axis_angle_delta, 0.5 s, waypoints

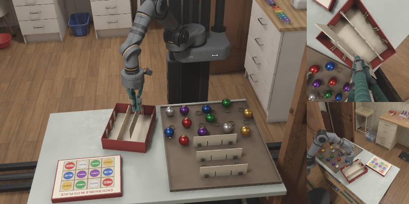R 489 -328 132, 5 0 -100, -24 -97 -1, 8. Base. Camera 1797 -290 1164, -79 3 -61, 7 100 -4

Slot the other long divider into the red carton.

position: 0.0 0.0 -2.5; rotation: -0.18 0.98 -0.11 1.1; gripper: 0.8
